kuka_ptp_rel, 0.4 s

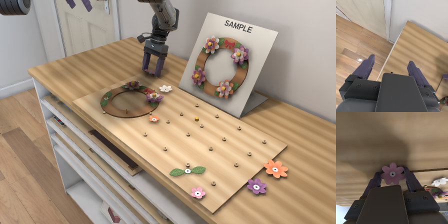R joints 32 -9 -14 27 -33 -72 59, 446 -44 22, -28 10 -95, -21 -98 -4, 66. L joints 5 2 30 99 -53 -75 25, 508 380 222, 45 0 -89, 0 -100 0, 94. Torso joints 786. Base. Camera -539 -684 612, 72 40 -57, 49 -87 0

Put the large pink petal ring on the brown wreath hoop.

R: PTP_REL {A1 -2.05, A2 0.40, A3 1.10, A4 5.37, A5 -3.54, A6 -3.42, A7 3.04}
R: GRIP(63.2)
